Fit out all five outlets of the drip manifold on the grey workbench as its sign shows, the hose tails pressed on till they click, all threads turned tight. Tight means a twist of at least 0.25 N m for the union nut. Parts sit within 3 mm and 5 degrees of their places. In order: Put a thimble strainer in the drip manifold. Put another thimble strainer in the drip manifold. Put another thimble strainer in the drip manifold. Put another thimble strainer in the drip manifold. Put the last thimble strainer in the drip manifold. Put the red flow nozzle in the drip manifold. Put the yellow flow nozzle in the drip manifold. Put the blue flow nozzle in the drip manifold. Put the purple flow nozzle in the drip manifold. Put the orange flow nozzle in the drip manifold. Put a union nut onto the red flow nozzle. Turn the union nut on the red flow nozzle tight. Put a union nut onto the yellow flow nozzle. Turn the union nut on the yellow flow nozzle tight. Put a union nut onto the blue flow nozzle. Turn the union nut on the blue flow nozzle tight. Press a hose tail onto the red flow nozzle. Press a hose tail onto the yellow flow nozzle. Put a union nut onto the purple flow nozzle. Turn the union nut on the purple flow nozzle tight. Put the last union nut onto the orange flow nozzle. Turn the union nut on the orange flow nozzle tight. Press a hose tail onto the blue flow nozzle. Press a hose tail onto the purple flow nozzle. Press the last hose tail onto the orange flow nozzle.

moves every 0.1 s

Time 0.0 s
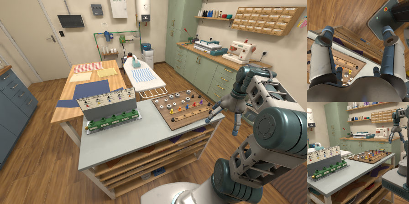C540 R596618356500600500401500487160t500407658i593500658m500593658r407500658e573552288 E492540

Rt500501500i499500500m500499500r501500500
R500500500500509500500t500512500i488500500m500488500r512500500
R500500500500523500500
R500500500500532500500t500511499i489500499m500489499r511500499
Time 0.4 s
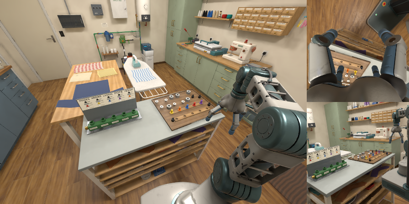C540 R596618356500600500400500502149t500416658i585500658m500585658r415500658e572552288 E492540

R500500500500535500500t500510499i490500499m500490499r510500499
R500500500500536500500t500511500i489500500m500489500r511500500
R500500500500536500500t500513500i488500500m500488500r512500500
R500500500500526500500t500513500i488500500m500488500r512500500
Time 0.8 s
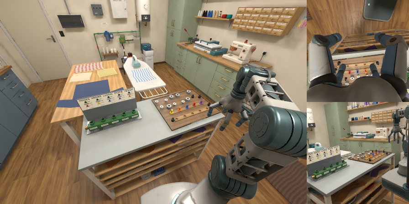C540 R596618356500600500417500556120t500432657i571500658m500571658r429500658e570552289 E492540

R500500500500512500500t500512500i488500500m500488500r512500500
Rt500512500i488500500m500488500r512500500
Rt500512500i488500500m500488500r512500500
Rt500512500i488500500m500488500r512500500
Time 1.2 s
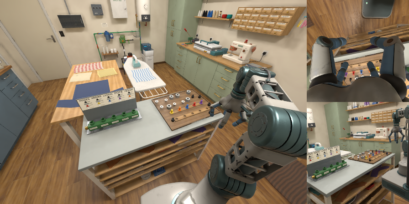C540 R596618356500600500420500560091t500447657i557500658m500557658r443500658e570552289 E492540

Rt500512500i488500500m500488500r512500500 B501500501
Rt500512500i488500500m500488500r512500500 B509500507
Rt500512500i488500500m500488500r512500500 B523500518
Rt500512500i488500500m500488500r512500500 B537501530
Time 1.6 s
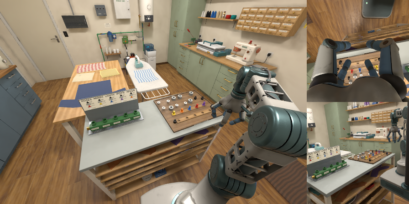C540 R596618356500600501420500560063t500461657i543500658m500543658r457500658e570552287 E492540

R498501504t500510500i487500500m500487500r513500500 B548502539
Rt500505500i489500500m500489500r511500500 B555502543
Rt500503500i494500500m500494500r506500500 B558502544
Ri498500499m500498499r502500499 B557502543
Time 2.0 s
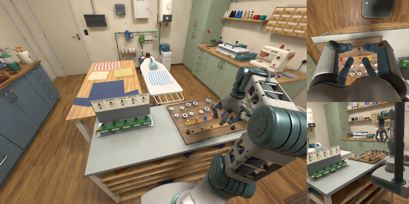C540 R596618356500600500420500560044t500469657i532500658m500532658r468500658e570552289 E492540

Rt500510497i488500495m500488495r512500495 B551502539
Rt500502499i496500499m500496499r504500499 B541501531
Rt500507497i488500496m500488496r512500496 B528501521
Rt500495501i504500502m500504502r496500502 B513500509
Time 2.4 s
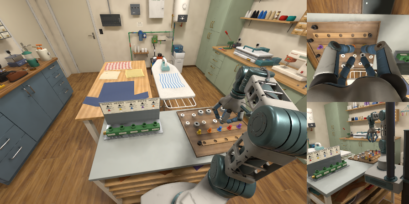C540 R596618356500600500420500560029t500475655i523500655m500523655r477500655e570552287 E492540

R501499497t500496502i505500502m500505502r495500502
hold
hold
hold
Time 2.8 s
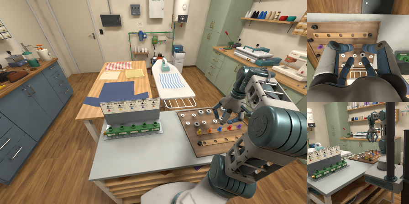C540 R596618356500600500420500560040t500470658i529500657m500529657r471500657e570552289 E492540

hold
hold
hold
hold
E487505
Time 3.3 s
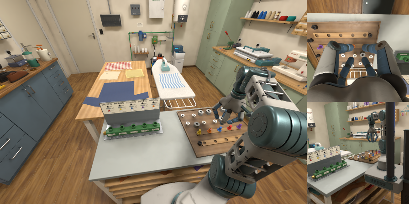C540 R596618356500600500420500560041t500470658i530500657m500530657r470500657e570552289 E492540

E464514
E444522
E440524
E457517
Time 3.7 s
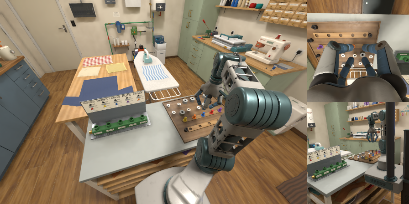C543 R576617370500600500412500547041t500470658i530500657m500530657r470500657e560551299 E484543

hold
hold
hold
hold
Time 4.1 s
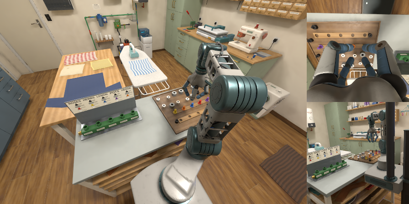C546 R560616378500600500407500537041t500470658i530500657m500530657r470500657e552550306 E477546

hold
hold
R496505507
R491511516
R486518525
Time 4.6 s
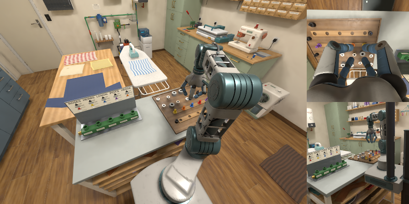C546 R557619383500600500407500537041t500470658i530500657m500530657r470500657e551550309 E477546

R483522531
R481525535
R479526538
R479527539
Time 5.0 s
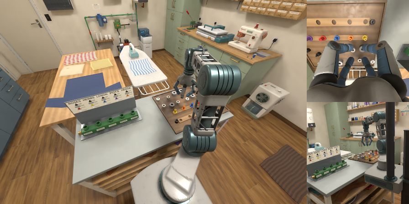C546 R549630397500600500407500537041t500470658i530500657m500530657r470500657e548552324 E477546

R479528540
R479528540
R478527539
R478527539
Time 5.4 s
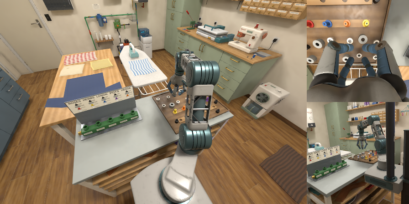C546 R540641414500600499407500537041t500470658i530500657m500530657r470500657e543558342 E477546

R479527538
R482523534
R486518527
R491512518
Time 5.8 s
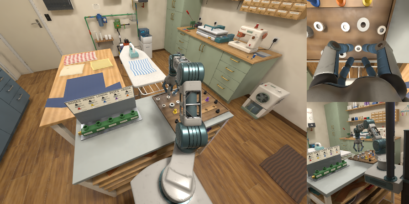C546 R533650427500600499407500537041t500470658i530500657m500530657r470500657e538566356 E477546

R494508511
R497503505
R499501502
hold
hold
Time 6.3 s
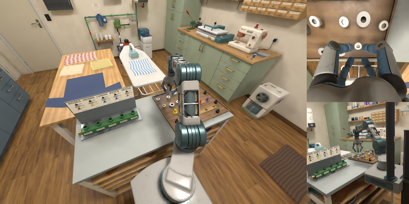C546 R532652429500600500407500537041t500470658i530500657m500530657r470500657e537568359 E477546

hold
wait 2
R500511500
R499522500
R499529500
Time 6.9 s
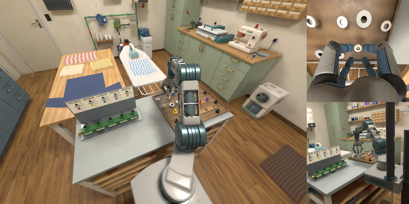C546 R532658429500600500407500537041t500470658i530500657m500530657r470500657e537569360 E477546

R500529500t500501500
R500522499t500504498i495500498m500495498r505500498
R500513500t500501499i501500500m500501500r499500500
R500506500t500504498i495500498m500495498r505500498
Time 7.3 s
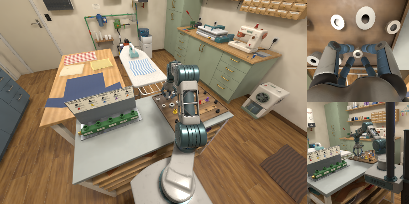C546 R532665429500600500407500537036t500473656i528500656m500528656r472500656e536572362 E477546

Rt500506498i491500497m500491497r509500497
Rt500509497i486500495m500486495r514500495
Rt500500502i500500502m500500502r500500502
Rt500496502i504500502m500505502r496500502
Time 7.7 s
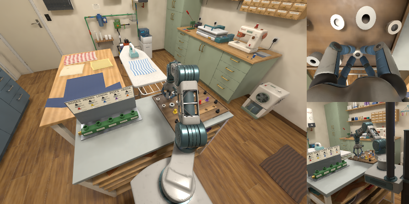C546 R532666429500600500407500537028t500476656i523500656m500523656r477500656e536572363 E477546

Rt500499500i498500500m500499500r502500500
Rt500507497i489500496m500489496r511500496
Rt500510496i486500494m500486494r514500494
Rt500496502i503500502m500504502r497500502
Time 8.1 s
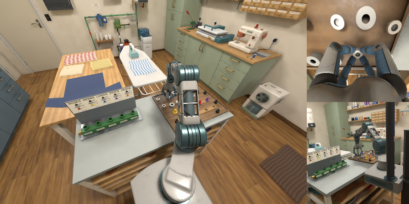C546 R532666429500600500407500537024t500478655i521500655m500520655r479500655e536572363 E477546

Rt500498501i498500500m500500501r502500500
Rt500503499i492500497m500494498r508500497
Rt500508497i487500494m500488495r513500494
Rt500505498i491500496m500492496r509500496
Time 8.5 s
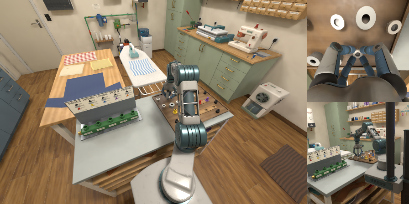C546 R532666429500600500407500537024t500478656i521500656m500520656r479500656e536572363 E477546

Rt500498500i500500499m500501499r500500499
Rt500493501i507500501m500508501r493500501
Rt500493501i509500501m500510502r491500501
Rt500494502i509500502r491500502
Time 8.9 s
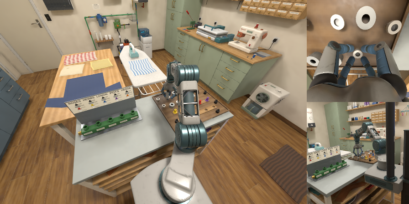C546 R532666429500600500407500537037t500471657i527500657m500527657r472500657e536572363 E477546

Ri505500501r496500501
Rt500499501i502500501
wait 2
R500490500i499500500
R500479500
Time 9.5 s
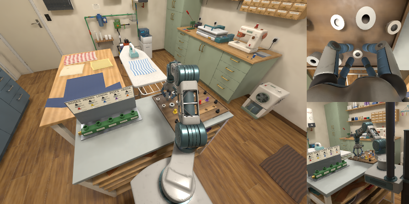C546 R532665429500600500407500537042t500470658i531500658m500530657r470500658e536572362 E477546

R500472500
R500471500
R500477500
R500485500
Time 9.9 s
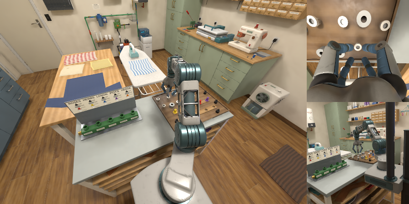C546 R532654429500600501407500537042t500470658i530500658m500530657r470500658e536568359 E477546

R500494500
R500498500
hold
hold
hold
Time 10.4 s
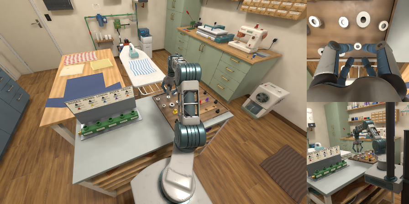C546 R532652429500600500407500537042t500470658i530500658m500530657r470500658e536568359 E477546

R500511500
R500522500
R500529500
R501529500t500502500i499500500
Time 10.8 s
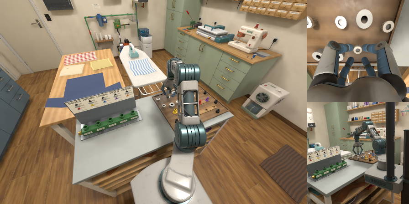C546 R532661429500600500407500537041t500470658i530500658m500530657r470500658e536570361 E477546

R500521500t500505498i494500498m500495498r505500498
R500513500t500502500i498500500m500498500r502500500
R500505500
R500502500
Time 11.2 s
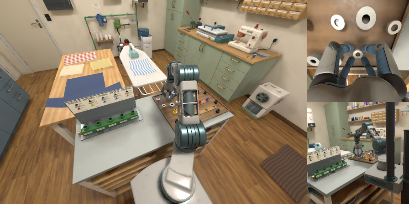C546 R532666429500600500407500537037t500472658i527500657m500528657r472500657e536572363 E477546

hold
Rt500506500i495500500m500496500r505500500
hold
Rt500506499i494500500m500496500r505500500
Rt500506499i495500500m500496500r505500500
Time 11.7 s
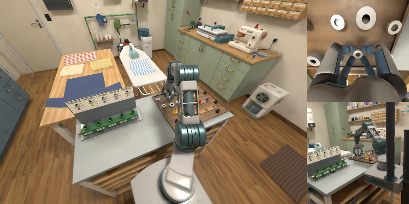C546 R532666429500600500407500537028t500478658i523500658m500525657r476500657e536572363 E477546

Rt500506500i495500500m500496500r505500500
Rt500502500i497500500m500496500r505500500
Rt500502499i495500498m500496499r504500498
Rt500506496i489500494m500490495r510500494
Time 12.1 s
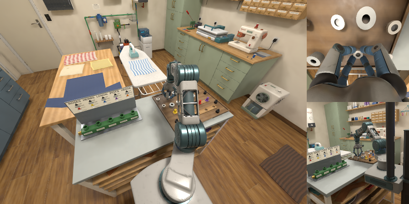C546 R532666429500600500407500537024t500480658i521500658m500523658r478500658e536572363 E477546

Rt500510494i484500491m500485492r515500491
Rr515500492
hold
Rt500508496
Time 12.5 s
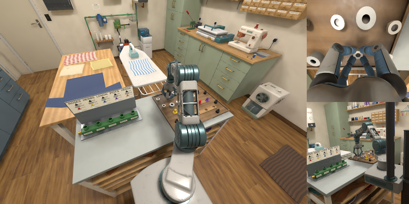C546 R532666429500600500407500537022t500481656i520500657m500522657r479500657e536572363 E477546

hold
hold
R500489500
R499478499
R495466495
